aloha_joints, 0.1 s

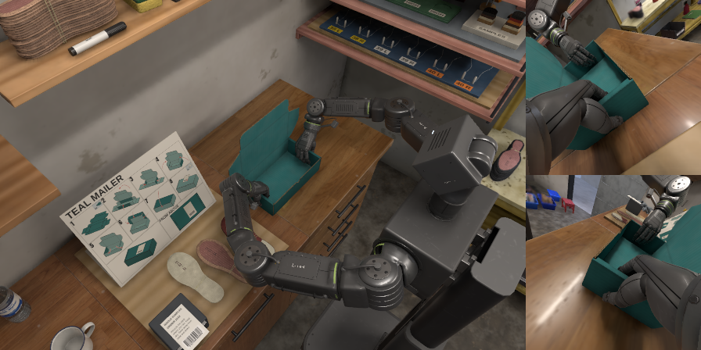R joints 75 39 -93 59 128 -76 -77, 537 -211 944, -24 2 -97, -2 100 2, 9, tips 12 28 105, 18 50 106, 3 49 106, -11 49 102, -24 48 92. L joints 69 27 -80 68 108 -65 -60, 547 59 940, -9 -1 -100, 3 100 -2, 4, tips 13 -31 104, 18 -48 105, 3 -48 104, -11 -48 102, -24 -47 92. Torso joints 801. Base. Camera 60 637 2082, 39 -47 -79, -76 -65 1
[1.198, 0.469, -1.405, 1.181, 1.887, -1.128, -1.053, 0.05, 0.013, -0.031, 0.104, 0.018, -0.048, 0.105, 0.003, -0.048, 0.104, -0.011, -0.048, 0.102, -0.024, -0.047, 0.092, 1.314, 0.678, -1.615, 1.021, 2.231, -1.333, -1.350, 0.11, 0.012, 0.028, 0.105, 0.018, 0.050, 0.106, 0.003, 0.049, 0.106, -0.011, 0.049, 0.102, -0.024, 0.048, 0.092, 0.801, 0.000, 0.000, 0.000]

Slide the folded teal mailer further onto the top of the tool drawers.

[1.192, 0.463, -1.406, 1.167, 1.886, -1.125, -1.061, 0.00, 0.014, -0.050, 0.096, 0.017, -0.038, 0.101, 0.003, -0.044, 0.103, -0.010, -0.044, 0.101, -0.023, -0.045, 0.091, 1.368, 0.713, -1.616, 1.085, 2.241, -1.346, -1.293, 0.19, 0.012, 0.023, 0.105, 0.018, 0.054, 0.105, 0.003, 0.054, 0.105, -0.011, 0.054, 0.102, -0.023, 0.053, 0.092, 0.802, 0.000, 0.000, 0.000]
